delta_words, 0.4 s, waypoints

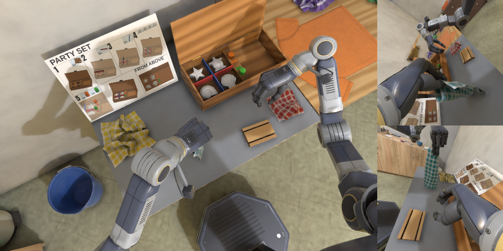R 258 763 343, -14 92 -37, -97 -20 -14, 29, tips 15 24 124, 23 69 125, 7 69 125, -10 40 66, -21 39 59. L 21 691 195, 3 94 33, -83 20 -52, 0, tips 15 -39 126, 26 -49 125, 8 -51 127, -10 -43 56, -22 -42 51. Base. Camera 946, -1 95 32, 100 1 0

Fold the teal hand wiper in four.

R right 0 open 1t500500500i500500500m500500500r500500500l500500500 L right 52 away 31 tipnear 1 cw 1 tipleft 1 open 1t502477492i495509497m498511495r500500500l500500500 B500500500
